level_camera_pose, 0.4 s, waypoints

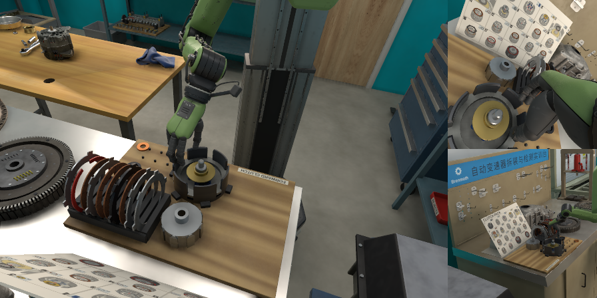R -58 493 536, 0 100 4, -53 3 -85, 51, tips 15 14 124, 23 80 125, 7 80 125, -10 40 66. Base. Camera 617, 5 66 75, 100 -7 0
R485623384500600504447503415051t500500500i500500500m500500500r500500500 B500500500

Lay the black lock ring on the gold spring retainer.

R466625387502600503416503446051
